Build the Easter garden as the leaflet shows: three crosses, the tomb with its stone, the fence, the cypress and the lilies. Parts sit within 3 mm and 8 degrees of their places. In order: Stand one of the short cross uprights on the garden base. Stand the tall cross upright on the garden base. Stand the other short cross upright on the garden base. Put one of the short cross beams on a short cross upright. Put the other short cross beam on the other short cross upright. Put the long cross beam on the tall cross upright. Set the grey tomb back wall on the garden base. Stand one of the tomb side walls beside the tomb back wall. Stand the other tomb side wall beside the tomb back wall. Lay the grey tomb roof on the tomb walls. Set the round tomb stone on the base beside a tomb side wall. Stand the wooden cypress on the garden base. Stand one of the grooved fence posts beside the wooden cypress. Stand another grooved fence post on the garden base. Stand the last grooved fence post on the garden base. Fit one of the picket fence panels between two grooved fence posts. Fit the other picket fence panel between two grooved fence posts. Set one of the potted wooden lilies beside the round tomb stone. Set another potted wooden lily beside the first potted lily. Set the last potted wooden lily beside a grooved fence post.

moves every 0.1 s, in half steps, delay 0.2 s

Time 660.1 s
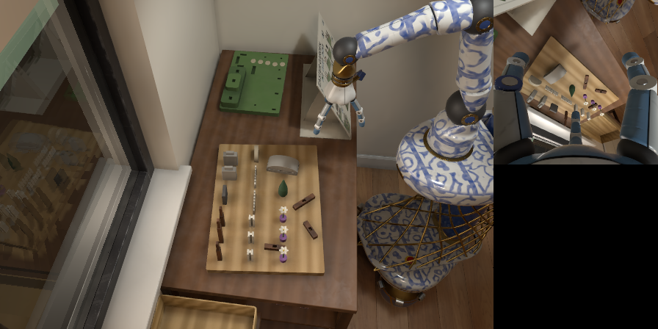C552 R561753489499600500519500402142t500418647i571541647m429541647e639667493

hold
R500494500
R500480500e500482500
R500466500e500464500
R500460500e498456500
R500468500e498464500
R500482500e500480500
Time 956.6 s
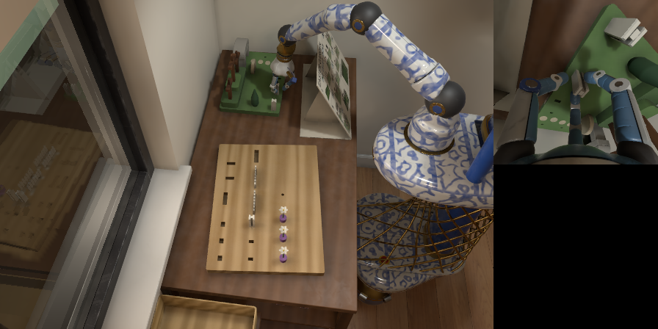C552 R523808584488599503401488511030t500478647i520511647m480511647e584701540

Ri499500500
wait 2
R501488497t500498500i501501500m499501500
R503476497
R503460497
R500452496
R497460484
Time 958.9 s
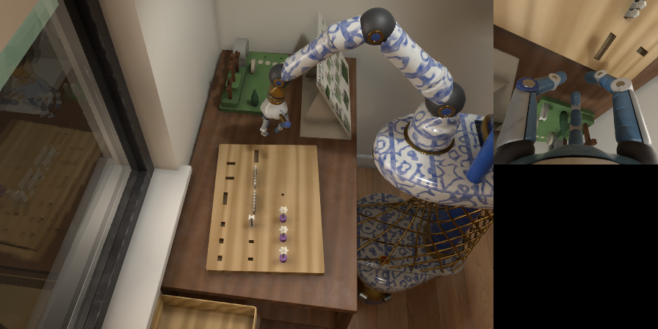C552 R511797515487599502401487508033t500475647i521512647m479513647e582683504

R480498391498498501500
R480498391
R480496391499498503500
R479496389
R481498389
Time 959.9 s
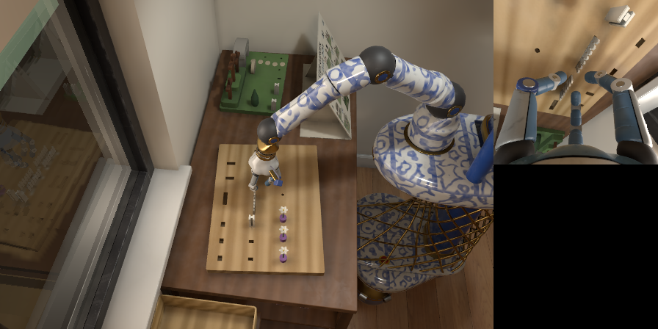C552 R501795457487599502401486505033t500475647i521512647m479513647e577690474

R483500409498498501500
R486504430
R491510458
R496516480
hold
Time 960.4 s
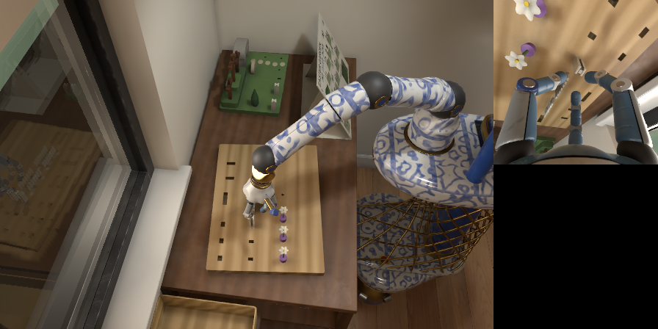C552 R497796433486599501401486504033t500475647i521512647m479513647e575700462

hold
R500500500
hold
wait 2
R502512504
R500526506500498500500
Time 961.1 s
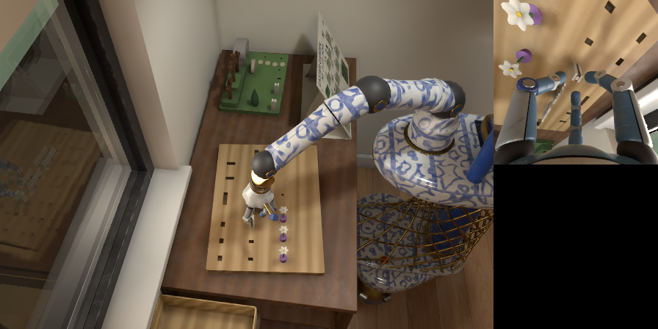C552 R497798431486599501401486504033t500475647i521512647m479513647e574702461

R500538504
R500540500
R502534499
R500522500
R501510502
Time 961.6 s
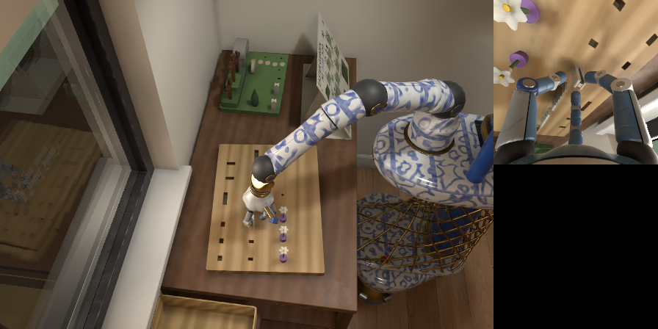C552 R497805432486599500401486504033t500475647i521512647m479513647e572705460

hold
R500500500
hold
Rt500510500i493496501m508495500
Rt500511500m507496501
Ri492495500m508495500
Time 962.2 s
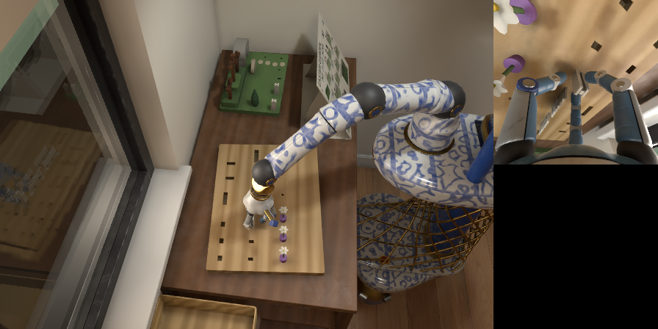C552 R497808432486599500401486504033t500475647i521512647m479513647e572707460

Ri495497499
Ri492496498m507496498
Ri490495496m510495496
Ri487495494m513495495
Ri486496493m515496493
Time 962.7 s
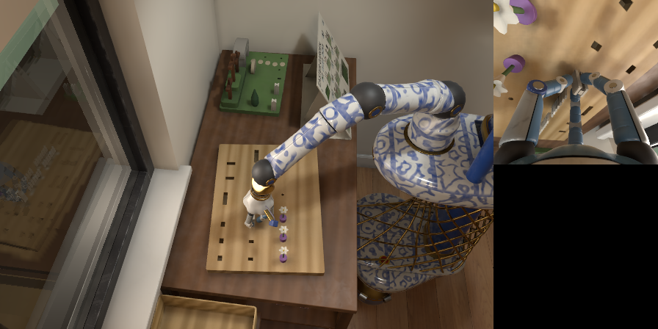C552 R497808432486599500401486504016t500486647i515508648m485507648e572707460

Ri485498493m516499493
Ri483500493m517501493
hold
hold
R501488502
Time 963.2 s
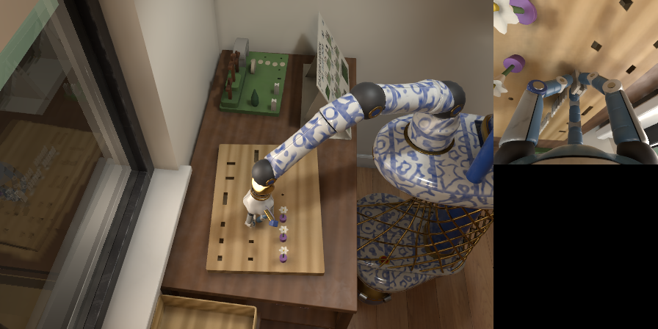C552 R497808432486599500401486504013t500486647i514505647m486506647e572707460

R503474501
R502464506
R503460512
R506454534
R510450561500502500500
